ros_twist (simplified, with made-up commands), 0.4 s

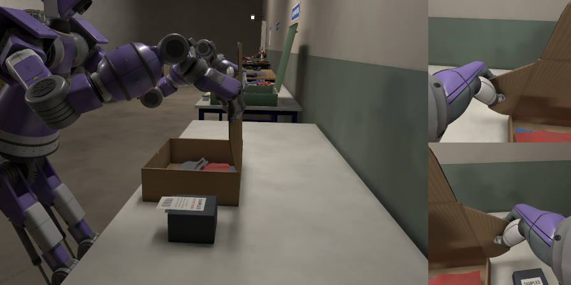R 647 -242 1089, 20 52 -83, 94 -35 1, 0, tips 14 38 124, 21 51 124, 4 53 127, -13 55 122. L 649 231 1088, 19 -52 -83, -94 -34 0, 0, tips 14 -38 124, 21 -51 124, 4 -53 125, -12 -54 123. Base. Camera 685 -1187 1251, -9 96 -25, 100 9 1

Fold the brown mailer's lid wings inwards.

right_twist: {linear: {x: -0.022, y: 0.010, z: 0.000}, angular: {x: 0.01, y: 0.00, z: -0.36}}
right_gripper: {position: 0.000}
right_thumb: {thumb_x: 0.005, thumb_y: 0.000, thumb_z: -0.002}
right_index: {index_x: -0.002, index_y: 0.002, index_z: 0.000}
right_middle: {middle_x: 0.000, middle_y: 0.000, middle_z: 0.000}
right_ring: {ring_x: 0.002, ring_y: -0.004, ring_z: -0.004}
left_twist: {linear: {x: -0.022, y: -0.008, z: 0.000}, angular: {x: -0.02, y: 0.00, z: 0.36}}
left_gripper: {position: 0.001}
left_thumb: {thumb_x: 0.002, thumb_y: 0.002, thumb_z: 0.001}
left_index: {index_x: 0.000, index_y: 0.000, index_z: 0.000}
left_middle: {middle_x: 0.000, middle_y: 0.000, middle_z: 0.000}
left_ring: {ring_x: 0.000, ring_y: 0.001, ring_z: -0.003}
cmd_vel: {linear: {x: 0.000, y: 0.000}, angular: {z: 0.000}}
